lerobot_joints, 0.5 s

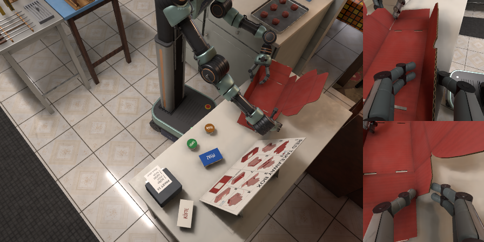R joints 42 6 27 48 -73 -21, 612 -154 867, 10 64 -76, 99 -3 11, 30, tips 0 -24 145, 12 23 146, -12 23 146. L joints -5 -4 90 43 -74 -3, 435 54 862, 21 -69 -69, -98 -16 -15, 32, tips 0 25 145, 12 -24 146, -12 -24 147. Torso joints 852. Base. Camera 587 -953 2024, -27 41 -87, 83 56 1
{"right_j1.pos": 41.9, "right_j2.pos": 6.2, "right_j3.pos": 27.2, "right_j4.pos": 47.9, "right_j5.pos": -72.5, "right_j6.pos": -21.3, "right_grip.pos": 24, "right_thumb_x.pos": 0.0, "right_thumb_y.pos": -24.0, "right_thumb_z.pos": 145.1, "right_index_x.pos": 11.5, "right_index_y.pos": 22.9, "right_index_z.pos": 146.4, "right_middle_x.pos": -11.5, "right_middle_y.pos": 22.9, "right_middle_z.pos": 146.3, "left_j1.pos": -4.8, "left_j2.pos": -3.5, "left_j3.pos": 89.9, "left_j4.pos": 42.6, "left_j5.pos": -74.2, "left_j6.pos": -3.2, "left_grip.pos": 25, "left_thumb_x.pos": 0.0, "left_thumb_y.pos": 25.3, "left_thumb_z.pos": 145.0, "left_index_x.pos": 11.5, "left_index_y.pos": -23.6, "left_index_z.pos": 146.4, "left_middle_x.pos": -11.5, "left_middle_y.pos": -23.7, "left_middle_z.pos": 146.6, "t1.pos": 852.0, "forward.pos": 0.0, "left.pos": 0.0, "turn_left.pos": 0.0}

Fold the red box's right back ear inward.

{"right_j1.pos": 25.4, "right_j2.pos": 4.3, "right_j3.pos": 57.9, "right_j4.pos": 44.8, "right_j5.pos": -81.1, "right_j6.pos": -8.9, "right_grip.pos": 24, "right_thumb_x.pos": 0.0, "right_thumb_y.pos": -24.4, "right_thumb_z.pos": 144.9, "right_index_x.pos": 11.5, "right_index_y.pos": 23.2, "right_index_z.pos": 146.3, "right_middle_x.pos": -11.5, "right_middle_y.pos": 23.2, "right_middle_z.pos": 146.4, "left_j1.pos": -3.9, "left_j2.pos": -3.4, "left_j3.pos": 87.5, "left_j4.pos": 42.5, "left_j5.pos": -74.2, "left_j6.pos": -3.3, "left_grip.pos": 29, "left_thumb_x.pos": 0.0, "left_thumb_y.pos": 25.2, "left_thumb_z.pos": 145.0, "left_index_x.pos": 11.5, "left_index_y.pos": -23.7, "left_index_z.pos": 146.4, "left_middle_x.pos": -11.5, "left_middle_y.pos": -34.0, "left_middle_z.pos": 149.6, "t1.pos": 851.3, "forward.pos": 0.0, "left.pos": 0.1, "turn_left.pos": 0.0}
